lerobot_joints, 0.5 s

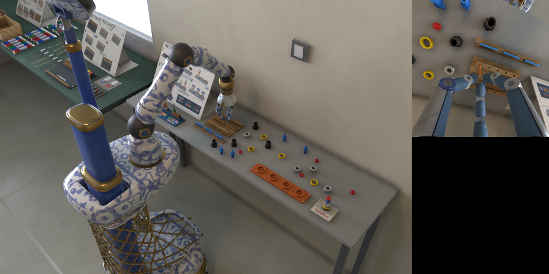R joints 23 31 17 105 -12 46 -78, 507 -71 892, 0 0 -100, 19 98 0, 12, tips 0 -14 147, 12 7 147, -12 7 147. Torso joints 516. Base. Camera -623 -1099 2099, 52 55 -66, 70 -72 -4
{"j1.pos": 22.6, "j2.pos": 31.2, "j3.pos": 17.1, "j4.pos": 105.2, "j5.pos": -12.1, "j6.pos": 45.6, "j7.pos": -78.3, "grip.pos": 9, "thumb_x.pos": 0.0, "thumb_y.pos": -14.0, "thumb_z.pos": 146.7, "index_x.pos": 12.1, "index_y.pos": 7.2, "index_z.pos": 146.5, "middle_x.pos": -12.2, "middle_y.pos": 7.0, "middle_z.pos": 146.9, "t1.pos": 515.6, "forward.pos": 0.0, "left.pos": 0.0, "turn_left.pos": 0.0}

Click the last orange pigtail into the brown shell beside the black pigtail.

{"j1.pos": 21.9, "j2.pos": 33.4, "j3.pos": 16.3, "j4.pos": 106.0, "j5.pos": -13.1, "j6.pos": 42.5, "j7.pos": -77.4, "grip.pos": 8, "thumb_x.pos": 0.0, "thumb_y.pos": -13.6, "thumb_z.pos": 146.6, "index_x.pos": 12.2, "index_y.pos": 7.4, "index_z.pos": 146.6, "middle_x.pos": -12.1, "middle_y.pos": 7.0, "middle_z.pos": 146.9, "t1.pos": 515.6, "forward.pos": 0.0, "left.pos": 0.0, "turn_left.pos": 0.0}
